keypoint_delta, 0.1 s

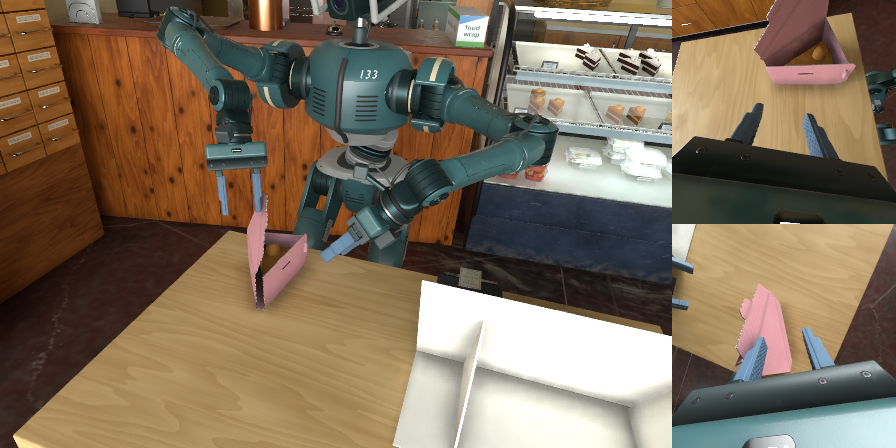R -165 426 769, 11 90 -41, -97 0 -25, 50. L 19 464 686, -67 73 11, 47 31 83, 56. Base. Camera 602, 2 51 86, 100 -4 0

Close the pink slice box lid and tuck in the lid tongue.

R527523508505500501497500499 L480512506497497504497498504 B500500500
